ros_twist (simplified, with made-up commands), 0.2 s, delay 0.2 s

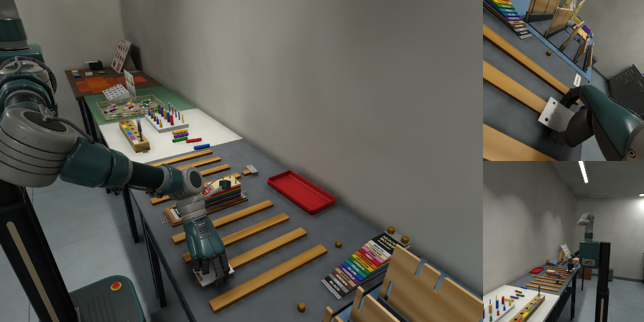R 334 -558 22, 0 -2 -100, -1 -100 2, 56, tips 15 10 125, 24 82 125, 6 81 125, -10 40 64, -21 39 58. Base. Camera 119 -1028 598, 47 75 -47, 85 -53 0

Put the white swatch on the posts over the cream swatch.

twist: {linear: {x: 0.018, y: 0.037, z: 0.167}, angular: {x: 0.00, y: 0.00, z: 0.00}}
gripper: {position: 0.052}
thumb: {thumb_x: 0.000, thumb_y: 0.000, thumb_z: 0.000}
index: {index_x: 0.000, index_y: 0.000, index_z: 0.000}
middle: {middle_x: 0.000, middle_y: 0.000, middle_z: 0.000}
ring: {ring_x: 0.000, ring_y: 0.000, ring_z: 0.000}
little: {little_x: 0.000, little_y: 0.000, little_z: 0.000}
cmd_vel: {linear: {x: 0.000, y: 0.000}, angular: {z: 0.00}}
